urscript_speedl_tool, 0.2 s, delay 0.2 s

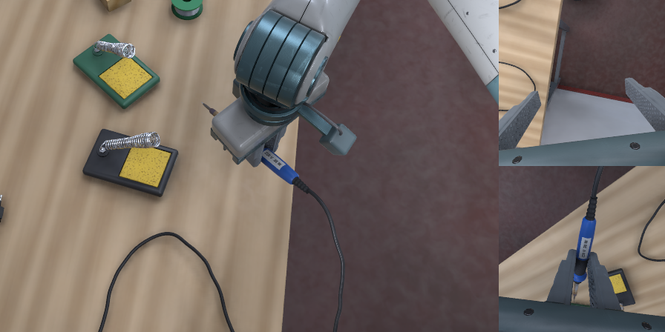R 61 763 417, 0 99 17, -75 12 -65, 18. L -109 651 -2, 0 100 0, 25 0 -97, 128. Camera 1778, 5 89 46, 100 -6 0

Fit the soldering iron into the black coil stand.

speedl(in_tool([-0.045, 0.002, -0.057, -0.10, 0.43, -0.83]), a=5) # right
rq_move(255) # right
speedl(in_tool([0.000, 0.000, 0.000, 0.00, 0.00, 0.00]), a=5) # left
rq_move(0) # left
